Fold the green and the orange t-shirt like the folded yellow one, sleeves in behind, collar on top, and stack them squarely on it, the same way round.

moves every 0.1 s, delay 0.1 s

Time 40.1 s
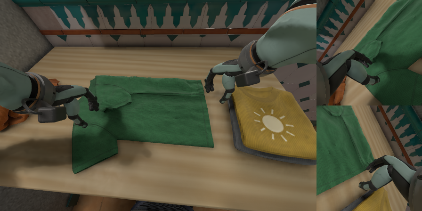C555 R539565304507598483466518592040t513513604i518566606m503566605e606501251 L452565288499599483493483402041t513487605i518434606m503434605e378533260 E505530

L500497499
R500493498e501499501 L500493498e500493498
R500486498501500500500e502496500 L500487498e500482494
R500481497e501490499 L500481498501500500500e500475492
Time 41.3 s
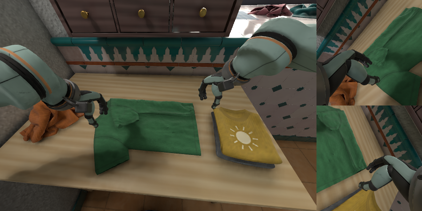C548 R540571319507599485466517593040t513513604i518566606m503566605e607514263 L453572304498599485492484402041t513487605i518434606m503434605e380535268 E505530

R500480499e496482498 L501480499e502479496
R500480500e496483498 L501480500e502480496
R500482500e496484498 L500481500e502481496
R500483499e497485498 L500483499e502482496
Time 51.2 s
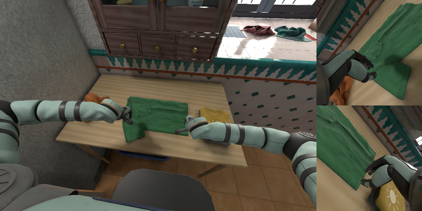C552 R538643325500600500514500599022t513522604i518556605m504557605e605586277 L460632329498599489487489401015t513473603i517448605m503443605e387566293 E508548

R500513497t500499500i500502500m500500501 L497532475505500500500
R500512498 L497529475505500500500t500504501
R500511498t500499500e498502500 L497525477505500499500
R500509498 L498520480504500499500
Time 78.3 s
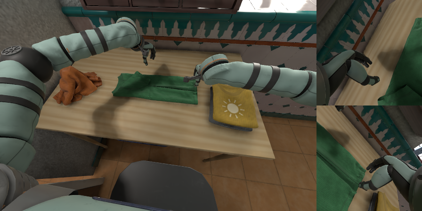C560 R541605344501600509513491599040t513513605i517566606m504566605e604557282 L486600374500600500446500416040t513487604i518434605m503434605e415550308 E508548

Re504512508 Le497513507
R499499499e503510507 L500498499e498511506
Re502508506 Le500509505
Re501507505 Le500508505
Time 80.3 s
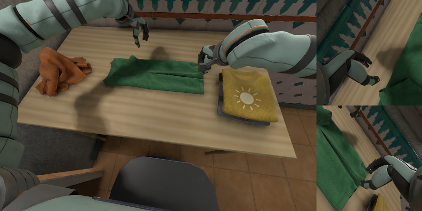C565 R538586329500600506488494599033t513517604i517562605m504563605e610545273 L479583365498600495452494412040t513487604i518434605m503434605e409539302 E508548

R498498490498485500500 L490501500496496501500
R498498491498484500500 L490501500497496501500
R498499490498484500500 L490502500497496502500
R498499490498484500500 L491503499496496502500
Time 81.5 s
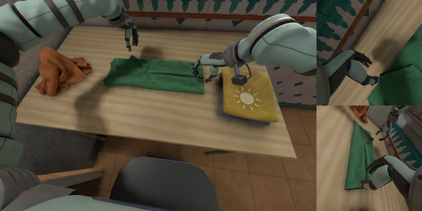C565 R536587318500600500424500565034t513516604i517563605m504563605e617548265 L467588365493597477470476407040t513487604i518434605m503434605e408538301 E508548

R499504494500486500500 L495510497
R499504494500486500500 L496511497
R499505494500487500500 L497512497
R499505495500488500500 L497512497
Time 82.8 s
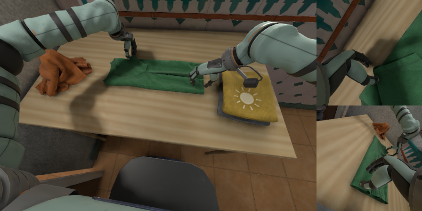C565 R536592315499600500405499530034t513516604i517563605m504563605e616553265 L464599363493597476471475408040t513487604i518434605m503434605e406543300 E508548

L499497492
L498497492
L498496491
L499495491
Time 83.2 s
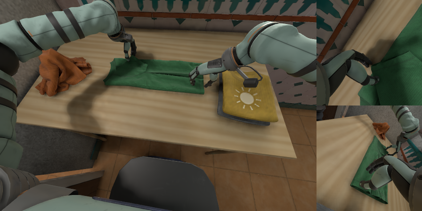C565 R536592315499600500405499530034t513516604i517563605m504563605e616553265 L463598360493597477471476407040t513487604i518434605m503434605e404542299 E508548

L499494491
L499493490
L499492490
L499491491
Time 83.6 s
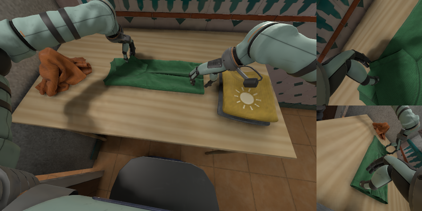C565 R536592315499600500405499530034t513516604i517563605m504563605e616553265 L463596356493597477471476408040t513487604i518434605m503434605e401541298 E508548

L499492490
L498493489
L498495487
L498497485
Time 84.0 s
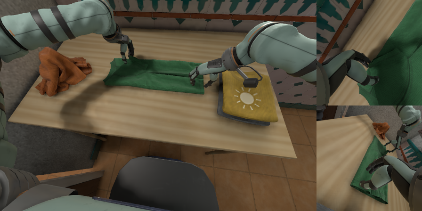C565 R536592315499600500405499530034t513516604i517563605m504563605e616553265 L462594353493597477471476408040t513487604i518434605m503434605e399538296 E508548

L498499486
L499500489
L499503492
L499506495
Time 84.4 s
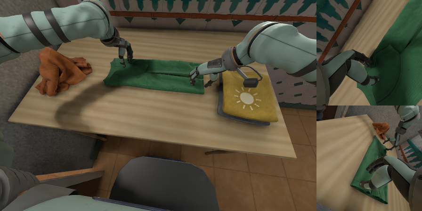C565 R536592315499600500405499530034t513516604i517563605m504563605e616553265 L462594348493597477471476407040t513487604i518434605m503434605e396538294 E508548

L500507497
L501505498
hold
L501496499
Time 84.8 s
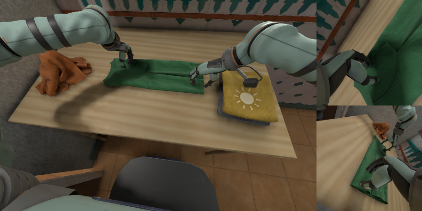C565 R536592315499600500405500530034t513516604i517563605m504563605e616553265 L462597346493597476471475408040t513487604i518434605m503434605e395539294 E508548

L501491499
L502488499
L502485498
L502484498
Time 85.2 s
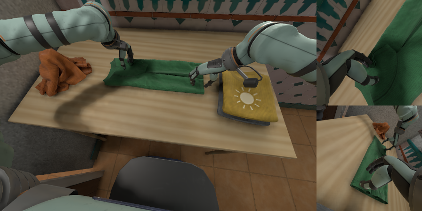C565 R536592315499600500405500530034t513516604i517563605m504563605e616553265 L462594346493597476471475408040t513487604i518434605m503434605e396538294 E508548

L503483499
L502484499
L501489499
hold
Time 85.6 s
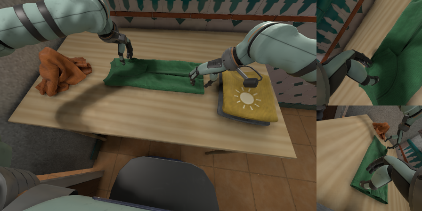C565 R536592315499600500405500530034t513516604i517563605m504563605e616553265 L463588346493597476471475408040t513487604i518434605m503434605e396535294 E508548

hold
hold
hold
L508497500501504499500t500497500i500503500m500503500
L516496501502508499500t500496500m500501500
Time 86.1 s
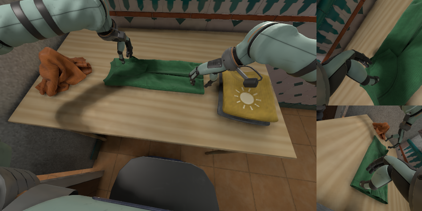C565 R536592315499600500405500530034t513516604i517563605m504563605e616553265 L464587346493597477470476408040t513487604i518434605m503434605e396534294 E508548

R501499499 L520496502502510499500t500488498i499507499m500504499
L523495502502511498500t500498500i500501500m500501500
R500500498 L524495501502511498500t500492499i500506499m500504499
L524496501503512498500t500505501i500498500m500500501
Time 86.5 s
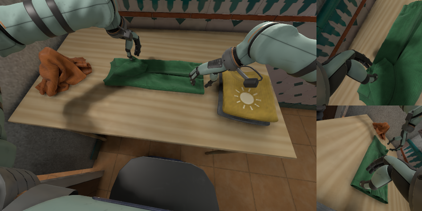C565 R536592315499600500405500530034t513516604i517563605m504563605e616553265 L471586347492598480458478412028t513479603i518439605m503437605e401536297 E508548

L526496502503513498500i500498501
R500499499 L527496501503514498500i500497501
L528497501503514498500e517505509
R499500499 L529498501503514497500
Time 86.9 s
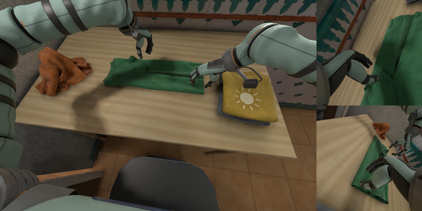C565 R536592314499600500405500530034t513516604i517563605m504563605e616553265 L484584348491599486438483423033t513483604i518437605m503437606e407538301 E508548

L529497500503515497500
R500499499 L529497499503516497500
R500499498 L529498499503516498500
R500500498 L530499499503515498500
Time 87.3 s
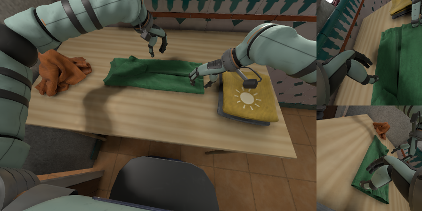C565 R536592314499600500405500530034t513516604i517563605m504563605e616554265 L497584349492599492422489439034t513484604i518437605m503437606e415541305 E508548

L531499498502514497500
R499499499500499500500 L531500497501514497500
R499499499 L532502497501514497500
R500500499500499500500 L532503498501513497500
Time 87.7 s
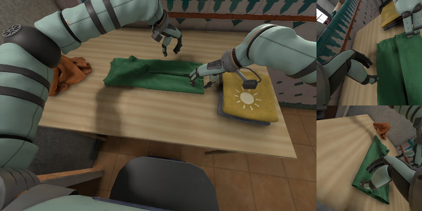C565 R536593314499600500404499529034t513516604i517563605m504563605e616554265 L511585349494600496410493458034t513484604i518437605m503437606e426544308 E508548

R500500499500499500500 L532503497501513497500
R499499499500499500500 L530504497502513498500
R499499499 L528505497501513498500
R499500498500499500500 L525505497501512497500
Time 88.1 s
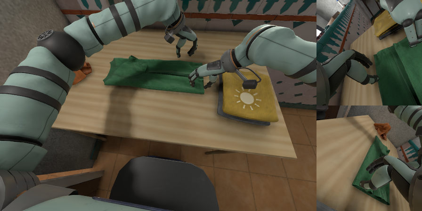C565 R535593314499600500404499528034t513516604i517563605m504563605e616554265 L525587348497600498403496477034t513484604i518437605m503437606e439549309 E508548

L521506496501512497500
R499500499 L518506496501511498500
L514506497501508499500
R500501499 L511506497501505499500
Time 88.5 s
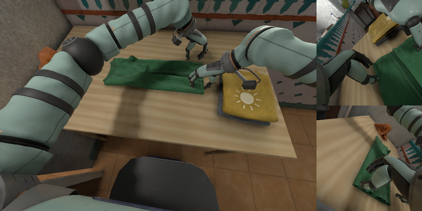C565 R535594314499600499404499527034t513516604i517563605m504563605e616555265 L535590347499600499400499494034t513484604i518437605m503437606e450552308 E508548

R500502499 L509507497
R499502499 L508507497500502500500
R499501499 L505508497
R499501499 L504507497
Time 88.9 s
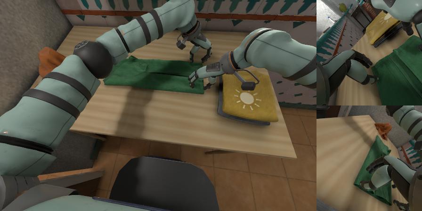C565 R536595314499600499404499527034t513516604i517563605m504563605e616555265 L539594346500600499400500498034t513484604i518437605m503437606e456554307 E508548

hold
R499499499 L499500498501501499500
hold
L499498499500500500500
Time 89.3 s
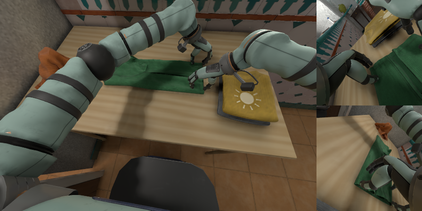C565 R536596314499600499404499527034t513516604i517563605m504563605e616556265 L540596346500600500400500499034t513484604i518437605m503437606e457556307 E508548

hold
hold
hold
hold
R498498499 L497498499
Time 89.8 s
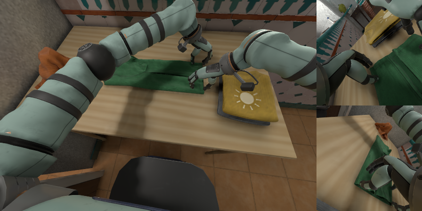C565 R536596314499600499404499527034t513516604i517563605m504563605e616556265 L540596346500600500400500499034t513484604i518437605m503437606e457556307 E508548

R497498499
hold
hold
hold
R499502499 L498502498
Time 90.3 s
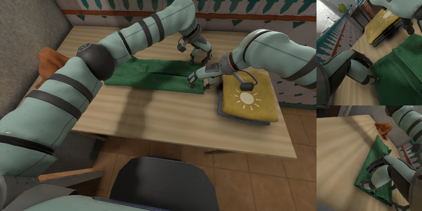C565 R535596314499600499404499527034t513516604i517563605m504563605e616556265 L540596346500600500400500499034t513484604i518437605m503437606e457556307 E508548

R499505499 L497505498
R499506500 L497506498
R500506500 L498506497
R500507499 L498506497
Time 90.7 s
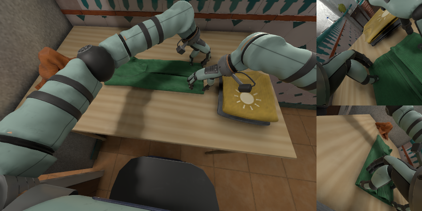C565 R535598314499600499404499527034t513516604i517563605m504563605e615557265 L539598346500600500400500499034t513484604i518437605m503437606e456557306 E508548

R499506499 L497506498
R499503499
Lm500500499
hold
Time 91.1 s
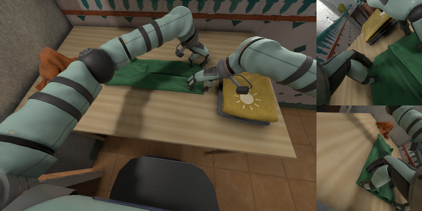C565 R535600314499600500404499527034t512516604i517563605m504563605e615559265 L539601346500600500400500499034t513484604i518437605m503437606e455559307 E508548

R499502500500499500500
hold
Ri501500501
Rt501503500i501498500m500498500 Lt500498501i500503500m500502501
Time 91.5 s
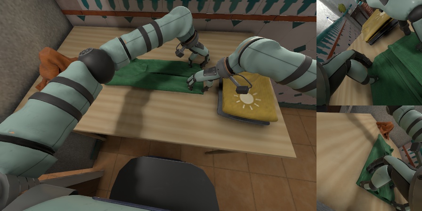C565 R535600315499600500403499526034t512516604i517562605m504562605e615559265 L539601346500600500400500499034t513484604i518437605m503437605e455559307 E508548

Rt500505500i500496500m500496500 L497502499t500496501i500505500m500504501
R498502500i500495500m500496500 L496502499t500495500
R497502500m500496500 L496502499t500494500i500506500m500505500
R497502500t500505500i500496500m500496500 L496502500t501494500i500506500m500506500
R497502501i500495500m500496500 L496502500i500506500m500506500
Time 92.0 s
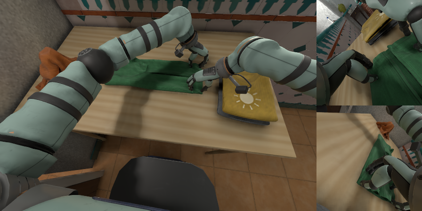C565 R535600315499600500403499526028t512518604i518558605m504558605e615559266 L538601346500600500400500499026t512480605i518441606m503441606e455559307 E508548

R497502501t501505500i500495500m500496500 L496502500t501494500i500506500m500506500
R497502500t501505500i500495500m500496500 L496502500t500494500i500506500m500506500
R497503500t501506500i500495500m500496500 L495503499t500494500i500506500m500506500
R496503500i500494500m500496500 L495503499t500493499i500507499m500506499
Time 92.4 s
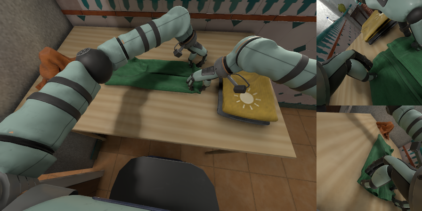C565 R534600315499600500403499526021t512520605i518554605m504554605e614559267 L537600346500600500400500499015t512476605i518448606m503448606e454559307 E508548

R496503500t500501500i500494500m500496500 L496503500t501493499i500507499m500506499
R497503501i500494500m500496501 L496503500t501493499i500507499m500506499
R497503501i500494499m500496500 L496502500t501498500i500503500m500505500
Ri500493499m500495500 Li500501499m500505500
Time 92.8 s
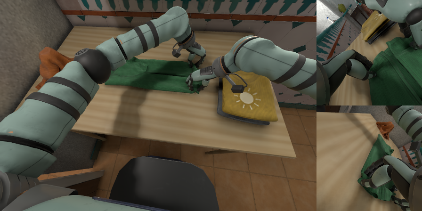C565 R532600316499600500403499526016t512520605i517548606m504549605e613559268 L536601346500600500400500499006t512472605i518452606m503454605e452559308 E508548

Ri500494499m500495500 L497503500t501499499m500506500
Ri500495499m500495500 Lm500507499
Ri500495499m500495500 Lt501490497i499508498m500503498
Ri500496499m500495500 Lt503477492i498515495m501506496
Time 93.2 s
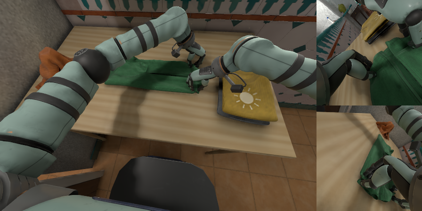C565 R532600316499600500403500526011t512519605i518542605m504544605e613559268 L536600346500600500400500499005t512473605i518452606m503458606e452559308 E508548

Rt500505499i500498499 Lt504467485i498521490m501509493
Rt502518496i499493497m500496498 Lt505466483i498521489m501510493
Rt503530490i498486493m500493495
Rt505536485i498483490m501490494
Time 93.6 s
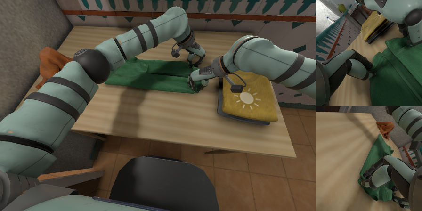C565 R532600316500600500403500526004t512521605i517537604m504540605e613559268 L535601346500600500400500499001t512470605i518455605m506457605e452559307 E508548

Rm501491494
Ri497482489m502491495
Rt504534485m502490495
R499501499500500500500t504534484i497481488 L498501500
R497497500m502489494 L496497500500501499500
